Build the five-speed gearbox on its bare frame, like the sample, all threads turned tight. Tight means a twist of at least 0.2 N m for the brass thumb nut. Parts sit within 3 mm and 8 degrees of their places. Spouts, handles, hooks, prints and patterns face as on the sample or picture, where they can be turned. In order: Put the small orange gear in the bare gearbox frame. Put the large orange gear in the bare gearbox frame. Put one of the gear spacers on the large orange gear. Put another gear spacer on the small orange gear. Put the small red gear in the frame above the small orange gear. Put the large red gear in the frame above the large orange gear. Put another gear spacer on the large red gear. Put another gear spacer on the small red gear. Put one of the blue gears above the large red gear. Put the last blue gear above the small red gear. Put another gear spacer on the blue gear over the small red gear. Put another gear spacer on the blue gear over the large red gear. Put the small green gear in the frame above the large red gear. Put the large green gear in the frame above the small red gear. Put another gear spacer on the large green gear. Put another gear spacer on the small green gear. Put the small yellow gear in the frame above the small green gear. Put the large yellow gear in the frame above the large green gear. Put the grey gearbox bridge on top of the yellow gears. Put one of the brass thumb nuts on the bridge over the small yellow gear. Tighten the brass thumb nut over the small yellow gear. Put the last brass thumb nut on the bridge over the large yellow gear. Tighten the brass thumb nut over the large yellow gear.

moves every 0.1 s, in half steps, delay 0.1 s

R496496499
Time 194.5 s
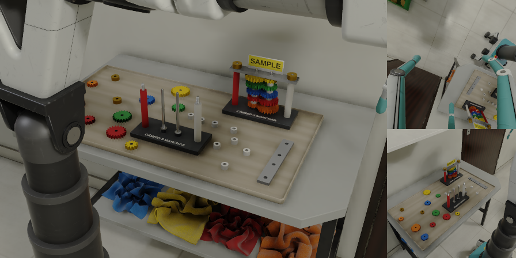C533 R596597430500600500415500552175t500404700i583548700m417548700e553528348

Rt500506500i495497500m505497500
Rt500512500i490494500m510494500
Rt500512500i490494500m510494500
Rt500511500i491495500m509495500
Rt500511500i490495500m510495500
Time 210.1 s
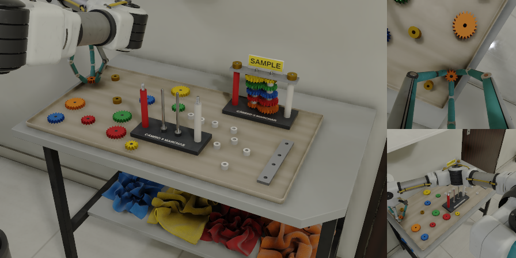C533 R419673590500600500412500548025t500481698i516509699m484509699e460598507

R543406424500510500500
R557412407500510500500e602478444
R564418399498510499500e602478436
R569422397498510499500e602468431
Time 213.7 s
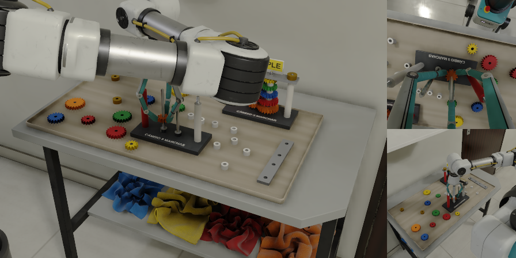C533 R480667519500600500429500571025t500481698i516509699m484510699e515589435

R498524499
hold
R496502499
hold
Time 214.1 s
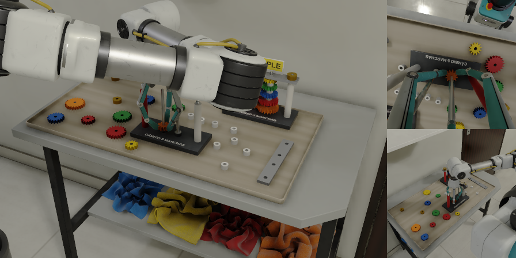C533 R480671519500600500429500571025t500481698i516509699m484510699e514592435

hold
Rt500503499i493497498m507497498
R498496499t500501500i500500501m501500500
R498486499t500499500i501500500m499501500
R498468499t500499500i501501500m499501500
R498436499t500498500i501501499m499501500e507468498
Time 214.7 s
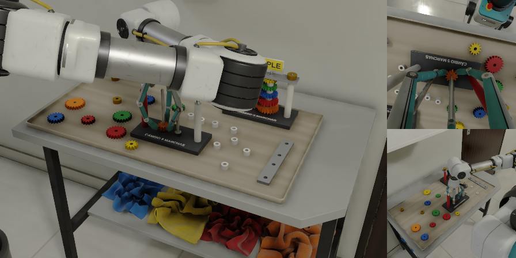C533 R480671519500600500429500571028t500479698i518510700m482511699e515592435

R496404499t500497500i502501500m498501500e509454499
R498378499t500490501i509505500m491505500
R496364499t500485501i514508500m486508500
R496364501t500484501i515509500m485508500
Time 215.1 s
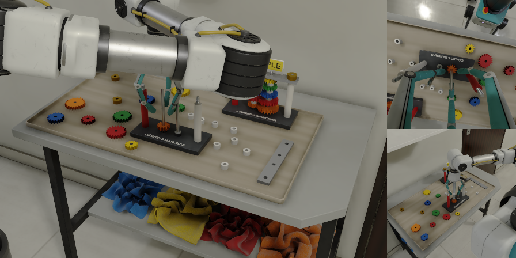C533 R480656519500600501429500571043t500472699i524514699m476514699e516586435

R490372503
R471392516
R447414531
R417446550e482478589
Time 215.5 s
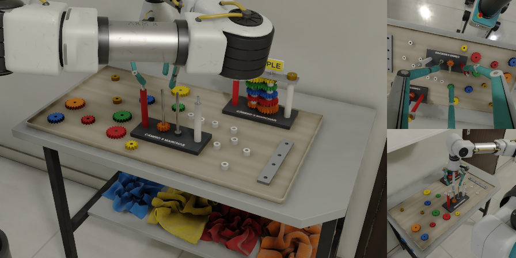C533 R478636521500600501429500571070t500459699i536521699m464520699e517578438

R395476566e474490607
R384506573
R382530574
R384548573500498500500
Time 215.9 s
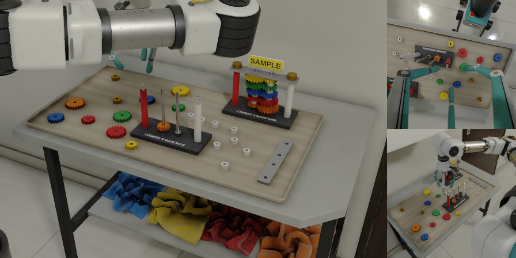C533 R462632531500600500429500571070t500459699i536521699m464520699e513575454

R388562569
R391572564
R395580561
R397584560
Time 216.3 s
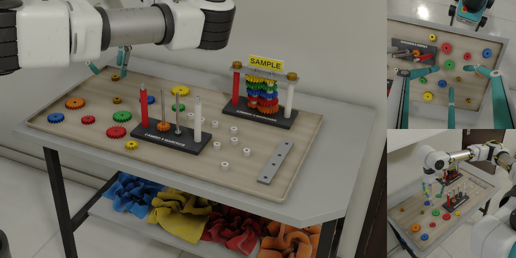C533 R444643543500600499429501570070t500459699i536521699m464520699e504581472

R398586558502498501500e433548572
R397588554e431546567
R398586552
R406580546
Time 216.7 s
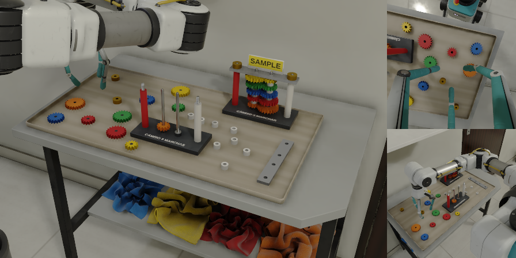C533 R427657552500600499428501569070t500459699i536521699m464520699e492589486

R418570542
R437552529
R455534521
R471520511
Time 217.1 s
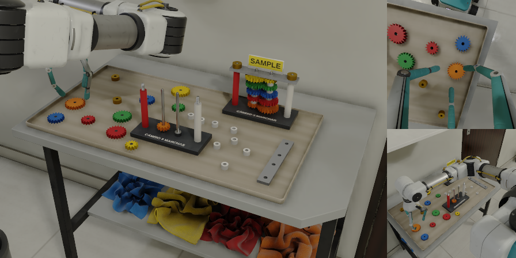C533 R415668559500600499428501569070t500459699i536521699m464520699e481596494

R483510507
R490504503
hold
hold
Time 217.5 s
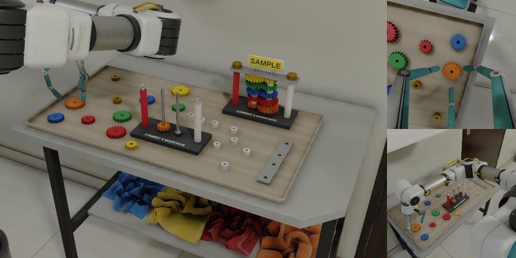C533 R412671560500600500428500569070t500459699i536521699m464520699e478597496

hold
R496506499
R496516499
R496528499
R496534501
R496532501
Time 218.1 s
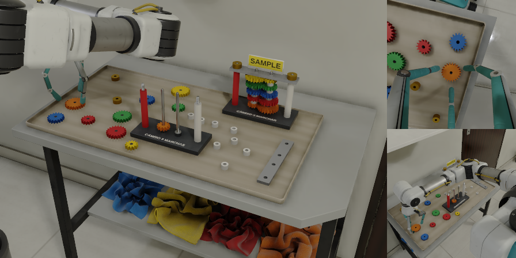C533 R412673560500600500428500569070t500459699i536521699m464520699e478599496

R496524499
hold
hold
hold
